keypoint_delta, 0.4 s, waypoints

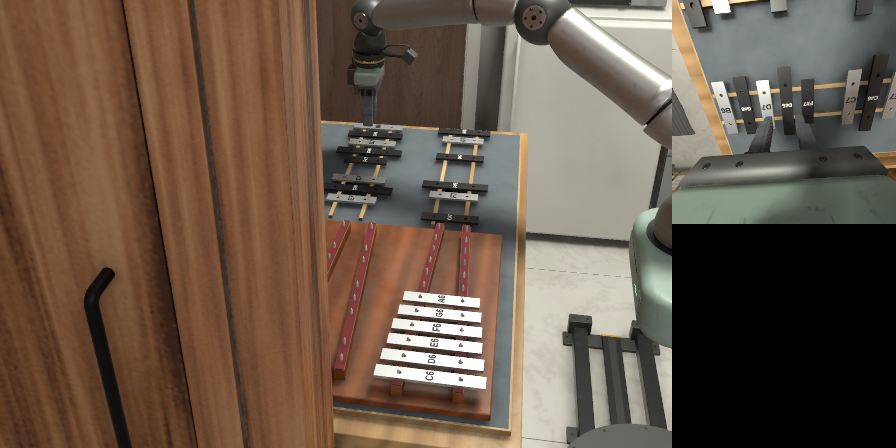R 52 749 1627, 0 100 0, -21 0 -98, 32. Base. Camera 1714, -2 53 85, 100 3 0

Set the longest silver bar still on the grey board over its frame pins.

R500500501501501499501500499 B503405499
